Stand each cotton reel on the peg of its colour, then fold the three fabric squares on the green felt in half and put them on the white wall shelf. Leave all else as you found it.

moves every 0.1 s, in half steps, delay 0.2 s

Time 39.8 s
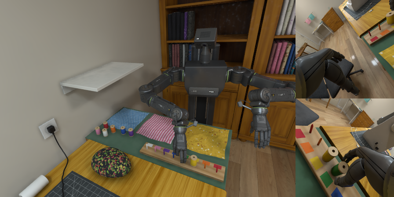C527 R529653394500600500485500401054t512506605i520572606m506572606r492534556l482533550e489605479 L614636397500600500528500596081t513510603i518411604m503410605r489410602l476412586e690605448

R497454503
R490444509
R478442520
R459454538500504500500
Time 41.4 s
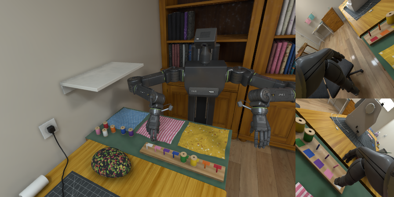C527 R497641422500600499465499406054t512506605i520572606m506572606r492534556l482533550e468599511 L613636397500600500528500596081t513510603i518411604m503410605r489410602l476412586e690605448

R407500582500518500500
R409500581500518500500
R409500581501518501500
R412500578501518501500
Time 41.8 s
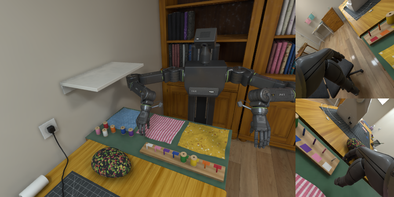C527 R483641434500600499457499410054t512506605i520572606m506572606r492534556l482533550e464599527 L613636397500600500528500596081t513510603i518411604m503410605r489410602l476412586e690605448

R415500576501518501500
R423502570500514500500
R432506562
R448518547
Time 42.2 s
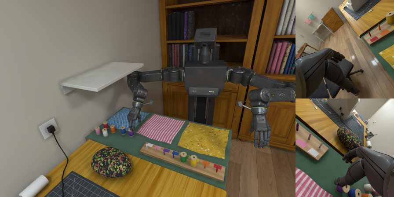C527 R469642446500600500448500414054t512506605i520572606m506572606r492534556l482533550e464598541 L613636397500600500528500596081t513510603i518411604m503410605r489410602l476412586e690605448

R463528534
R481534520
R490530512
R497522506
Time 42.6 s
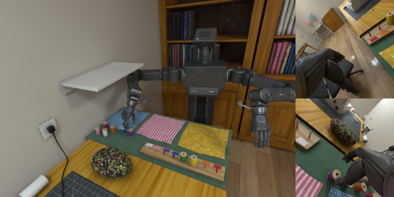C527 R460644454500600499445499416054t512506605i520572606m506572606r492534556l482533550e465597550 L613636397500600500528500596081t513510603i518411604m503410605r489410602l476412586e690605448

hold
hold
hold
hold
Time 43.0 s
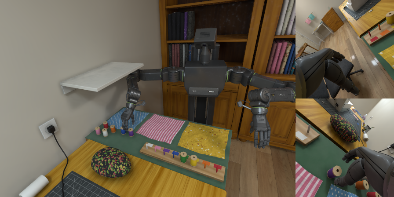C527 R458648455500600499445499416054t512506605i520572606m506572606r492534556l482533550e465597551 L613636397500600500528500596081t513510603i518411604m503410605r489410602l476412586e690605447

R501508501
R503518500
R504530502
R504538502
R504538502
